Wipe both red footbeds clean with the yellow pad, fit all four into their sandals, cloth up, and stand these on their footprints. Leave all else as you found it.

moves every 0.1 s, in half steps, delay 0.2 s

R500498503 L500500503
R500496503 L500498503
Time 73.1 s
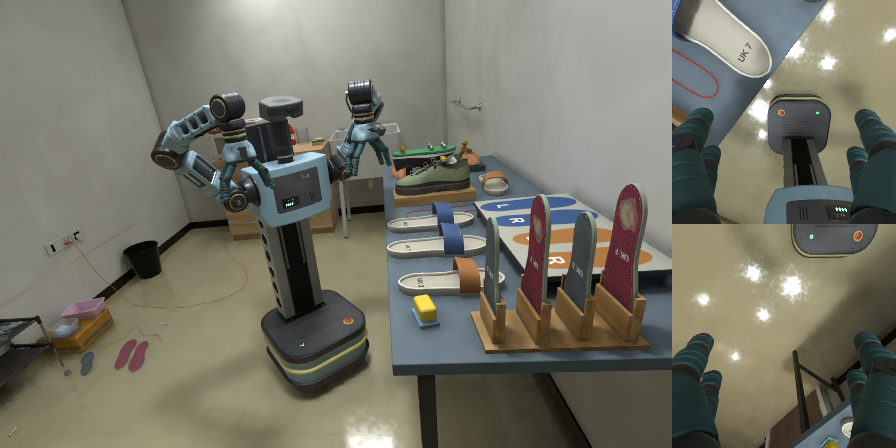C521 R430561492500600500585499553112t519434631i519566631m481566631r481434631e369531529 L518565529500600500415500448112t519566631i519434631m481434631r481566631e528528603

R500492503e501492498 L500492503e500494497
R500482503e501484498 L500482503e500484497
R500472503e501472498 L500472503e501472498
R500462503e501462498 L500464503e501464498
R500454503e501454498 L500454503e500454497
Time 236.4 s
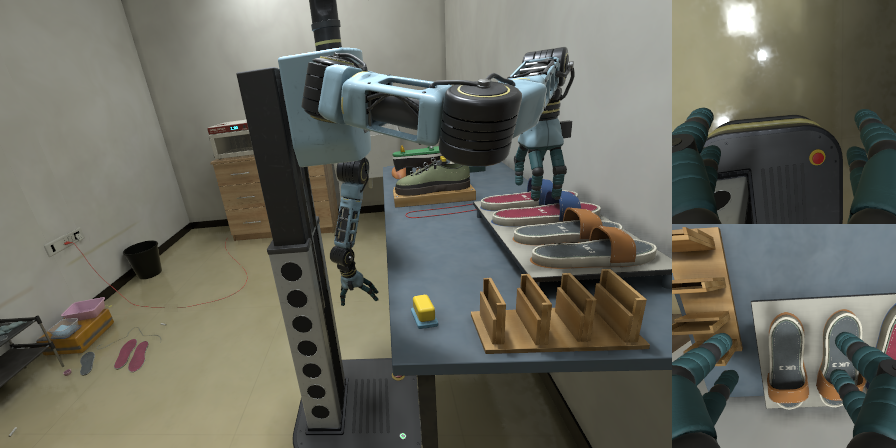C521 R595563428500600500515500599084t518450631i519550631m481550631r481450632e544519373 L497696549518596523597486482112t519566631i519434631m481434631r481566631e506571550

hold
hold
hold
hold
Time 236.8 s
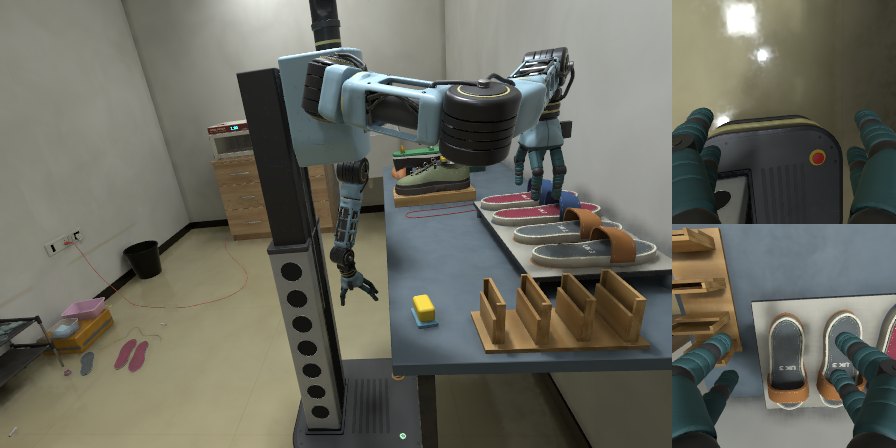C521 R595563428500600500515500599084t518450631i519550631m481550631r481450632e544519373 L497696549518596523597486482112t519566631i519434631m481434631r481566631e506571550

hold
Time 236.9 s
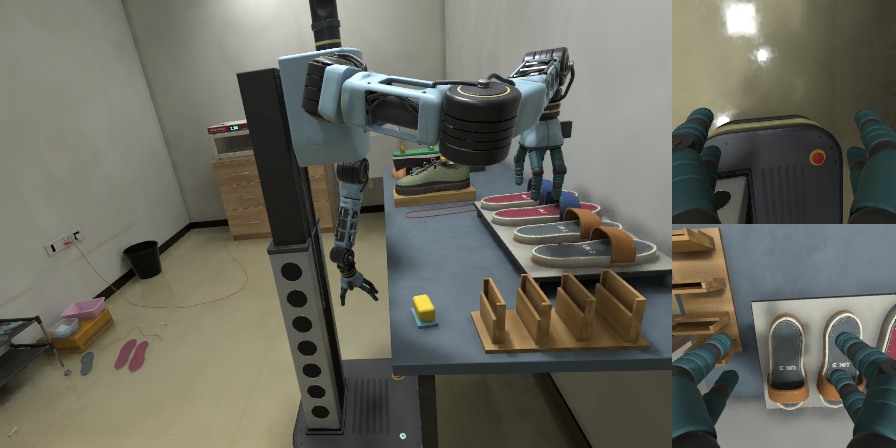C521 R595563428500600500515500599084t518450631i519550631m481550631r481450632e544519373 L497696549518596523597486482112t519566631i519434631m481434631r481566631e506571550

R498498500
done
